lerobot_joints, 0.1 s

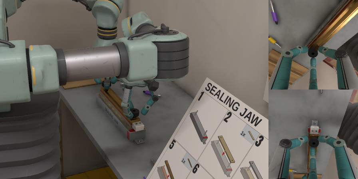R joints 92 1 -99 93 -119 97 77, 432 88 81, 0 1 -100, -97 24 0, 34, tips 0 -25 146, 22 12 146, -22 10 146. L joints 92 60 -100 126 -125 100 -63, 390 282 82, 0 0 -100, -14 -99 0, 35, tips 0 25 146, 21 -13 146, -22 -13 146. Torso joints 379. Base. Camera 132 -972 688, 24 86 -44, 97 -25 4
{"right_j1.pos": 91.8, "right_j2.pos": 0.8, "right_j3.pos": -98.6, "right_j4.pos": 93.1, "right_j5.pos": -118.5, "right_j6.pos": 96.9, "right_j7.pos": 76.6, "right_grip.pos": 24, "right_thumb_x.pos": 0.0, "right_thumb_y.pos": -25.5, "right_thumb_z.pos": 146.1, "right_index_x.pos": 21.5, "right_index_y.pos": 12.0, "right_index_z.pos": 145.7, "right_middle_x.pos": -22.4, "right_middle_y.pos": 10.3, "right_middle_z.pos": 145.7, "left_j1.pos": 92.3, "left_j2.pos": 60.4, "left_j3.pos": -99.8, "left_j4.pos": 126.3, "left_j5.pos": -124.5, "left_j6.pos": 99.9, "left_j7.pos": -62.9, "left_grip.pos": 24, "left_thumb_x.pos": 0.0, "left_thumb_y.pos": 25.3, "left_thumb_z.pos": 145.8, "left_index_x.pos": 21.2, "left_index_y.pos": -12.6, "left_index_z.pos": 145.9, "left_middle_x.pos": -22.4, "left_middle_y.pos": -12.9, "left_middle_z.pos": 146.4, "t1.pos": 379.2, "forward.pos": 0.0, "left.pos": 0.0, "turn_left.pos": 0.0}

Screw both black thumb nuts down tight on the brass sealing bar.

{"right_j1.pos": 94.2, "right_j2.pos": 0.3, "right_j3.pos": -101.9, "right_j4.pos": 93.4, "right_j5.pos": -114.7, "right_j6.pos": 92.5, "right_j7.pos": 41.8, "right_grip.pos": 25, "right_thumb_x.pos": 0.0, "right_thumb_y.pos": -26.5, "right_thumb_z.pos": 146.1, "right_index_x.pos": 22.2, "right_index_y.pos": 12.8, "right_index_z.pos": 146.6, "right_middle_x.pos": -21.9, "right_middle_y.pos": 12.9, "right_middle_z.pos": 146.4, "left_j1.pos": 87.6, "left_j2.pos": 61.1, "left_j3.pos": -94.0, "left_j4.pos": 126.7, "left_j5.pos": -127.3, "left_j6.pos": 103.1, "left_j7.pos": -27.5, "left_grip.pos": 26, "left_thumb_x.pos": 0.0, "left_thumb_y.pos": 26.3, "left_thumb_z.pos": 146.8, "left_index_x.pos": 23.2, "left_index_y.pos": -13.6, "left_index_z.pos": 146.9, "left_middle_x.pos": -23.2, "left_middle_y.pos": -13.5, "left_middle_z.pos": 146.3, "t1.pos": 380.9, "forward.pos": -0.1, "left.pos": 0.1, "turn_left.pos": 0.0}
